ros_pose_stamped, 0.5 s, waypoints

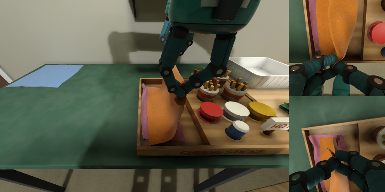R 542 -92 166, 1 9 -100, -7 -99 -9, 0, tips 0 -5 143, 12 5 146, -12 6 145. L 346 -72 166, 1 2 -100, -6 -100 -2, 0, tips 0 4 142, 12 -8 145, -12 -7 144. Base. Head 0 40. Camera 193 0 273, 76 0 -64, 0 -100 0
right_pose: {position: {x: 0.5422, y: -0.0923, z: 0.1664}, orientation: {x: -0.998, y: 0.034, z: -0.004, w: 0.043}}
right_gripper: {position: 0.0000}
right_thumb: {thumb_x: 0.0000, thumb_y: -0.0052, thumb_z: 0.1433}
right_index: {index_x: 0.0115, index_y: 0.0055, index_z: 0.1455}
right_middle: {middle_x: -0.0115, middle_y: 0.0057, middle_z: 0.1453}
left_pose: {position: {x: 0.3456, y: -0.0718, z: 0.1656}, orientation: {x: -0.999, y: 0.030, z: -0.004, w: 0.010}}
left_gripper: {position: 0.0000}
left_thumb: {thumb_x: 0.0000, thumb_y: 0.0044, thumb_z: 0.1423}
left_index: {index_x: 0.0115, index_y: -0.0078, index_z: 0.1448}
left_middle: {middle_x: -0.0115, middle_y: -0.0069, middle_z: 0.1445}
base: {forward: 0.0000, left: 0.0000, turn_left: 0.000}
head: {pan: 0.001, tilt: 0.700}

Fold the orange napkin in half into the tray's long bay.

right_pose: {position: {x: 0.5430, y: -0.1069, z: 0.1374}, orientation: {x: -0.999, y: 0.014, z: -0.004, w: 0.029}}
right_thumb: {thumb_x: 0.0000, thumb_y: 0.0067, thumb_z: 0.1373}
right_index: {index_x: 0.0115, index_y: -0.0044, index_z: 0.1411}
right_middle: {middle_x: -0.0115, middle_y: -0.0051, middle_z: 0.1403}
left_pose: {position: {x: 0.3447, y: -0.0976, z: 0.1367}, orientation: {x: -1.000, y: 0.010, z: -0.004, w: 0.026}}
left_thumb: {thumb_x: 0.0000, thumb_y: -0.0054, thumb_z: 0.1373}
left_index: {index_x: 0.0115, index_y: 0.0016, index_z: 0.1407}
left_middle: {middle_x: -0.0115, middle_y: 0.0010, middle_z: 0.1412}
base: {forward: 0.0000, left: 0.0002, turn_left: 0.000}
head: {pan: -0.001, tilt: 0.700}
